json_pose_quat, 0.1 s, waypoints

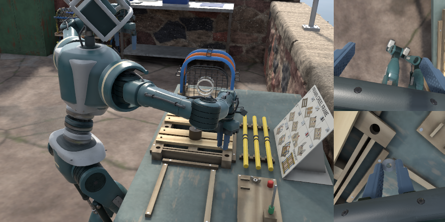R 390 -384 112, 0 0 -100, 1 -100 0, 21. L 400 363 358, 0 -1 -100, 26 -97 1, 110. Base. Camera -523 -1183 826, 56 71 -43, 79 -61 2
{"right": {"position": [0.390, -0.384, 0.112], "rotation": [0.002, 1.000, 0.004, 0.002], "gripper": 0.021}, "left": {"position": [0.400, 0.363, 0.358], "rotation": [0.003, 0.991, 0.132, -0.001], "gripper": 0.110}, "base": [0.000, 0.000, 0.000]}

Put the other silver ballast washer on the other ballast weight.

{"right": {"position": [0.398, -0.332, 0.119], "rotation": [0.000, 1.000, 0.007, 0.002], "gripper": 0.000}, "left": {"position": [0.400, 0.363, 0.359], "rotation": [0.003, 0.992, 0.127, -0.001]}}
